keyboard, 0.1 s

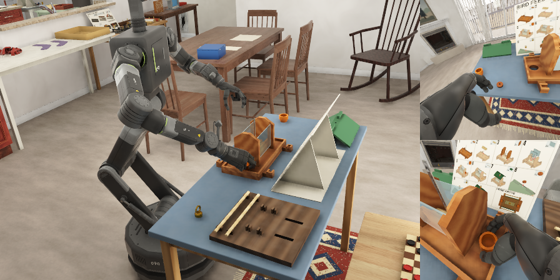R 75 821 1415, 19 84 51, 95 -1 -33, 51, tips 14 14 125, 24 80 126, 7 80 126, -10 43 57, -22 41 51. L 73 747 1877, 10 93 -37, -99 10 -1, 60, tips 15 -9 124, 24 -84 125, 7 -84 125, -9 -40 66, -21 -40 59. Base. Camera 860, -3 44 90, 100 8 0

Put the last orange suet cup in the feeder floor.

R> z4 thumb 1 1 0 ring 0 -1 1 little 0 0 2
